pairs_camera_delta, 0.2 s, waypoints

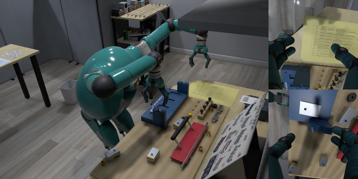R 109 60 1216, 7 85 52, 95 10 -31, 75, tips 0 -47 145, 12 45 146, -12 45 147. L 433 -161 1575, 7 86 51, 87 19 -45, 75, tips 0 46 145, 12 -46 146, -12 -46 146. Base. Camera 852, -7 -85 -52

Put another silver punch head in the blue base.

R: position x=-6 y=+28 z=-46 rotation rx=-1.3 ry=-15.4 rz=-8.9 grip=+1 thumb thumb_x=+0 thumb_y=+0 thumb_z=+0 index index_x=+0 index_y=+1 index_z=+0 middle middle_x=+0 middle_y=+0 middle_z=+0 | L: position x=+0 y=+0 z=+0 grip=+1 thumb thumb_x=+0 thumb_y=+0 thumb_z=+0 index index_x=+0 index_y=+0 index_z=+0 middle middle_x=+0 middle_y=+0 middle_z=+0 | base forward=+0 left=+0 turn_left=+0.0
